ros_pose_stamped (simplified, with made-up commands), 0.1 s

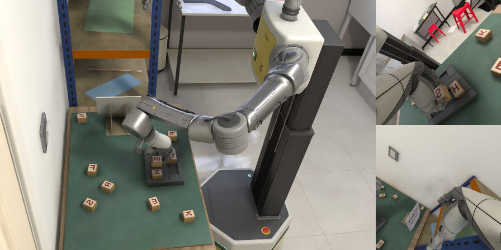R 536 3 567, 0 0 -100, 100 0 0, 104, tips 9 -10 133, 25 112 135, 7 113 135, -11 113 131. L 546 308 92, 11 -20 -97, 99 6 10, 33, tips 14 -25 134, 25 -75 135, 6 -75 135, -11 -47 60. Base. Camera 665 1360 1223, -15 -73 -66, -99 11 10
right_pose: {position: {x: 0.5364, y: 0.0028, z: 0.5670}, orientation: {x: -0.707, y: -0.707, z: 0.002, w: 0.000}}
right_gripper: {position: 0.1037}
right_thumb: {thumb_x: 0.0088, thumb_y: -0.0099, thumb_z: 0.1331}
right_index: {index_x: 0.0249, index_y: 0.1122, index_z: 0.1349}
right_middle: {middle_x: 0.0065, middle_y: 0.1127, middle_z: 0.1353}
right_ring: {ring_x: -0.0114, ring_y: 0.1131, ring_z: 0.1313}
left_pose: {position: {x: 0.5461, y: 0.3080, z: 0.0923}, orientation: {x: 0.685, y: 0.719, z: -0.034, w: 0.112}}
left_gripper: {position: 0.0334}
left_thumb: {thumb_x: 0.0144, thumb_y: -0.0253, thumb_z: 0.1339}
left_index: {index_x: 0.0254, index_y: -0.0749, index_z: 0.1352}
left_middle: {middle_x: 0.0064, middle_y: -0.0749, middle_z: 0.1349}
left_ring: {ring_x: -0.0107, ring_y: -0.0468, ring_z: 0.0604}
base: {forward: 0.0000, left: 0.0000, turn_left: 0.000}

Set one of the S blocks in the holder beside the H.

right_pose: {position: {x: 0.5364, y: 0.0026, z: 0.5669}, orientation: {x: -0.707, y: -0.707, z: 0.002, w: 0.000}}
left_pose: {position: {x: 0.5463, y: 0.3076, z: 0.0922}, orientation: {x: 0.684, y: 0.720, z: -0.033, w: 0.112}}
left_gripper: {position: 0.0188}
left_thumb: {thumb_x: 0.0124, thumb_y: -0.0393, thumb_z: 0.1309}
left_index: {index_x: 0.0246, index_y: -0.0675, index_z: 0.1336}
left_middle: {middle_x: 0.0061, middle_y: -0.0686, middle_z: 0.1329}
left_ring: {ring_x: -0.0106, ring_y: -0.0461, ring_z: 0.0607}
